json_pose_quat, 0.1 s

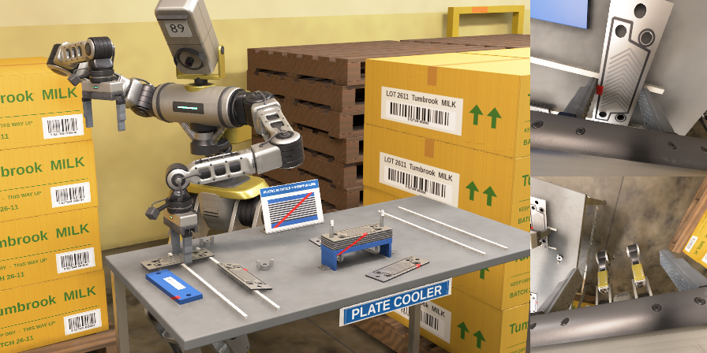R 397 -69 328, 0 0 -100, 0 -100 0, 110. L 459 229 20, 0 0 -100, -46 -89 0, 59. Base. Camera 1770 1291 658, -82 -51 -25, -52 85 -2
{"right": {"position": [0.397, -0.069, 0.328], "rotation": [0.000, -1.000, 0.001, 0.000], "gripper": 0.110}, "left": {"position": [0.459, 0.229, 0.020], "rotation": [0.001, -0.971, 0.238, 0.001], "gripper": 0.059}, "base": [0.000, 0.000, 0.000]}

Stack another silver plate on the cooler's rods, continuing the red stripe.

{"left": {"position": [0.459, 0.229, 0.021], "gripper": 0.039}}
